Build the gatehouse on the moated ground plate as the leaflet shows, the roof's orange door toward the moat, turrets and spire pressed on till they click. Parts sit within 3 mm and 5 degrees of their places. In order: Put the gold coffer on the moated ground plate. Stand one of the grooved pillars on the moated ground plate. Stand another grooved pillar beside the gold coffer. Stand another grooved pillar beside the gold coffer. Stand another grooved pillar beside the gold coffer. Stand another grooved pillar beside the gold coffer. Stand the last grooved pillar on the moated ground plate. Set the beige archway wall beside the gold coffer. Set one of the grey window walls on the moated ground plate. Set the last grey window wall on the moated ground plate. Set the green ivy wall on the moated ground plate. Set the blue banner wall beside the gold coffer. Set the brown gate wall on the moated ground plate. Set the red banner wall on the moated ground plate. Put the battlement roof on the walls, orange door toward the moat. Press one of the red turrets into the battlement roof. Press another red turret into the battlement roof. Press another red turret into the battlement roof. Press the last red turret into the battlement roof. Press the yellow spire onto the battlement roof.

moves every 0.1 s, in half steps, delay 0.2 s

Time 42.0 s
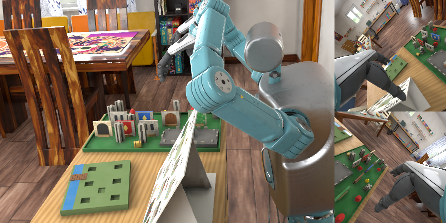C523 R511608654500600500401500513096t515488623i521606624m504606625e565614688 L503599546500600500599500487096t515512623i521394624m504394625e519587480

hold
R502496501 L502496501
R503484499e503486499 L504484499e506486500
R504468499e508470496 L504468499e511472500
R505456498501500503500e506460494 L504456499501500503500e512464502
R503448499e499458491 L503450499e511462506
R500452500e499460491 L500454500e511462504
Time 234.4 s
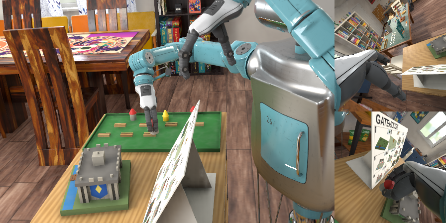C523 R475643549502600498499498400021t515526624i524563626m506562625e512604631 L517565457500600500590500545096t515512623i521394624m504394625e572557417

R425500385499532502500
R427500391499528502500
R433504397497524501500
R449512418499518502500e469502421
R464520442499510502500
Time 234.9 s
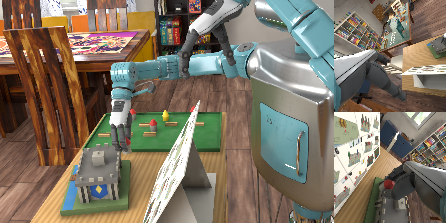C523 R455642519502600498469499405021t515526624i524563626m506562625e492611605 L517565457500600500590500545096t515512623i521394624m504394625e572557417

R479524469499504504500
R491524488
R499518497499502502500
R500510500
R500506500t502507499
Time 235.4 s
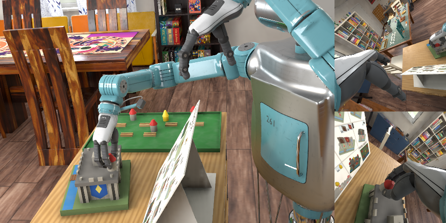C523 R446647506501600497461498408021t515526624i524563626m506562625e488613591 L517565457500600500590500545096t515512623i521394624m504394625e572557417

hold
hold
R500500500
hold
hold
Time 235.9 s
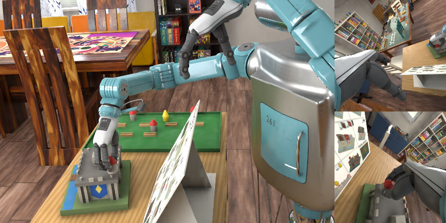C523 R446649506501600497460498408022t516526624i524563626m506561625e488614592 L517565457500600500590500545096t515512623i521394624m504394625e572557417

R498502499
R496506499503500503500
R496508499
R496510499
R498512499502500501500
R500512500
R502512501
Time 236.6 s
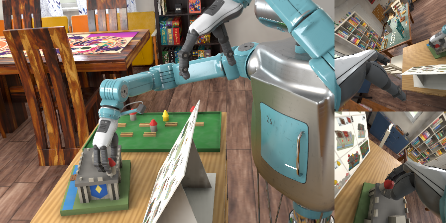C523 R445651505500600498461498408022t516526624i524563626m506561625e488614591 L517565457500600500590500545096t515512623i521394624m504394625e572557417

R500512500
R500510500
R500508500
hold
hold
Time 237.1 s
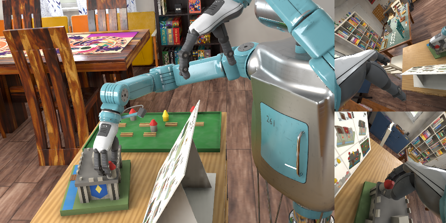C523 R445653505499600499461499408021t516526624i524563625m506561625e488615591 L517565457500600500590500545096t515512623i521394624m504394625e572557417

hold
R499502502t500504500i500497500m500499500
Rt501500500i500499500m500499500
R500502500t500499500i500501500m500501500
Rt500498500i500502500m500502500
Rt500498500i500503500m500503500
Rt500497500i500503500m500503500
Rt500493500i500510500m500511500
Rt499491500i499512500m500514500
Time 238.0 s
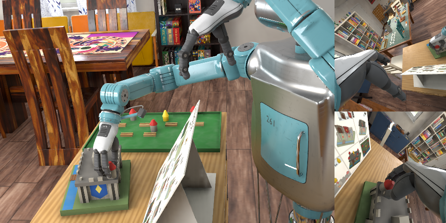C523 R445654505499600499461499408026t516523625i524565626m506563625e488615591 L517565457500600500590500545096t515512623i521394624m504394625e572557417

Rt499495499
R499496502m500507500
R499482502t499498499m500502500
R501462504500498500500t499498500
R510438519500496500500
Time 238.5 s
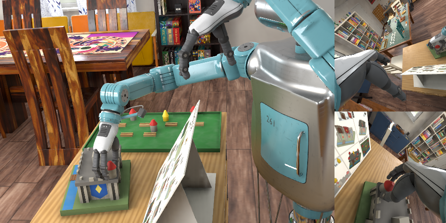C523 R445653505499600499461499408046t515517624i523577626m506578625e488615591 L517565457500600500590500545096t515512623i521394624m504394625e572557417

R521424542500494500500t500500501
R537440575500488500500
R549468605500484500500
R559490619501480498500e555480613
R560498622501478498500e565476609
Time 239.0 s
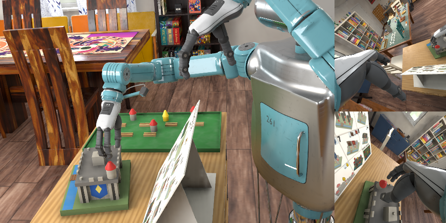C523 R450638515499600499465499406048t515515624i523578626m506578625e489610599 L517565456500600500590500545096t515512623i521394624m504394625e572557417

R558500621501476498500
R560500622501474498500
R559502624501472498500
R558502623501472498500
R558500621501472498500
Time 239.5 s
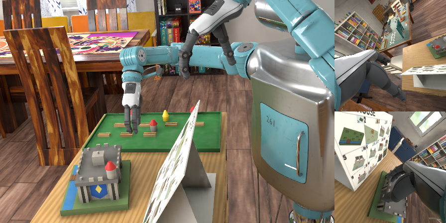C523 R465637547499600499485499401048t515515625i523578626m506578625e508604628 L517565457500600500590500545096t515512623i521394624m504394625e572557417

R558500621503472499500
R560500622503472499500
R559502624501472496500e584466526
R558502623501470498500
R558502623501470498500
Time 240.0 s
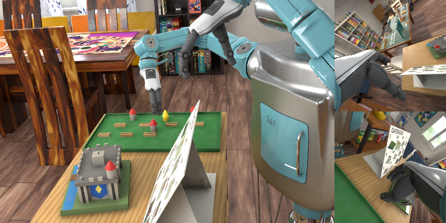C523 R481637580499600499511499401048t515515625i523578626m506578625e534590643 L517565457500600500590500545096t515512623i521394624m504394625e572557417

R558502623503472499500
R558502621503474499500
R560508622503474499500
R559516624503474499500
R556528620503476499500
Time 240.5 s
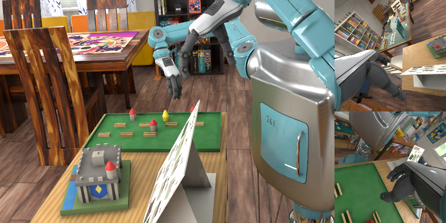C523 R496637612499600499536499407048t515515625i523578626m506578625e552585647 L517565457500600500590500545096t515512623i521394624m504394625e572557417

R554540615503478499500
R547560600503480499500
R537576579503482499500
R525578549503486499500
R512570526503492499500
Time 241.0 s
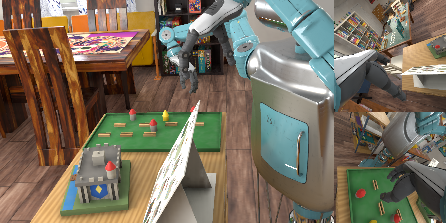C523 R510646643499600499554500416048t515515625i523578626m506578625e560585647 L517565457500600500590500545096t515512623i521394624m504394625e572557417

R505550510
R501532503
R500516500
R500508500
R500504500
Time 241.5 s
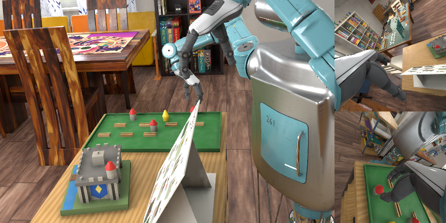C523 R514662650500600500560500420048t515515625i523578626m506578625e557589648 L517565457500600500590500545096t515512623i521394624m504394625e572557417

R500504500
hold
hold
hold
R500520500
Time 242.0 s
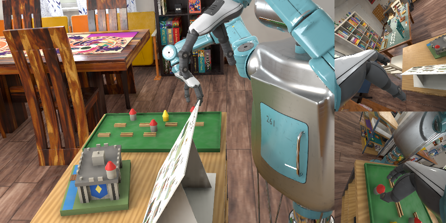C523 R514663650500600500560500420048t515515625i523578626m506578625e557589648 L517565457500600500590500545096t515512623i521394624m504394625e572557417

R500540500
R499550497
R499550497
R499536497
R500518500
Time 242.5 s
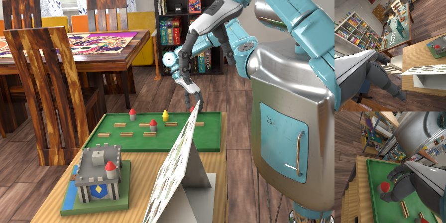C523 R514672649500600500560500420048t515515625i523578626m506578625e555591648 L517565457500600500590500545096t515512623i521394624m504394625e572557417

hold
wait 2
Rt500506499i500493499m500495500
Rt500512499i500488499m500489500
Rt500512500i500487500m500488500
Rt500510500i500489500m500488500
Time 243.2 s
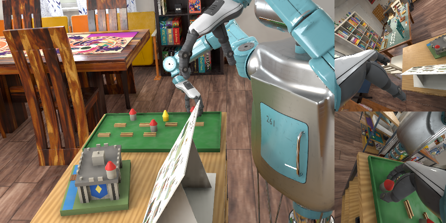C523 R514675649500600500560500420045t515517625i523576626m506577625e553592648 L517565457500600500590500545096t515512623i521394624m504394625e572557417

Rt500508500i500495500m500495500
Rt500497500i500500499m500495500
Rt501503499i500497499m500500499
Rt501507498i499494499m500498499
Rt501509498
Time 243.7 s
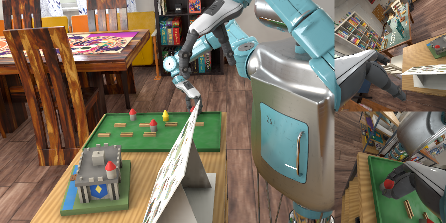C523 R514675649500600500560500420023t514527625i524565626m506564626e553592648 L517565457500600500590500545096t515512623i521394624m504394625e572557417

Rm500498499
hold
hold
R500480500
R498456495500502500500t501507499
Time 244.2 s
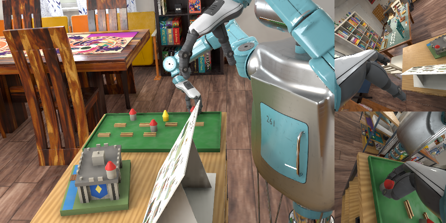C523 R514675649500600500560500420022t515527624i524564626m506563625e553592648 L517565457500600500590500545096t515512623i521394624m504394625e572557417

R493426483500510500500t501506499
R489406466500518500500
R479404441500522500500
R469412416498526499500t501507499
R460430398498530499500t502508498
